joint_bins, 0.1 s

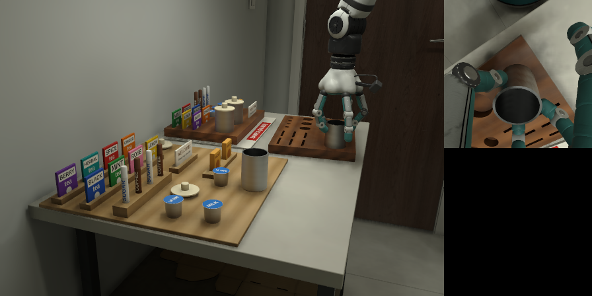R joints 36 32 121 0 26 -40, 412 -256 878, -1 0 -100, 100 8 -1, 52, tips 0 -34 146, 88 -29 145, 20 27 146, -19 28 146, -88 -29 145. Torso joints 731. Base. Camera 329 819 1174, 33 -89 -33, -94 -35 1

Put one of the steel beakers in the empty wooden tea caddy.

128 127 128 128 129 128 85 128 127 128 128 128 128 129 128 128 128 129 128 128 128 128 128 128 128 128
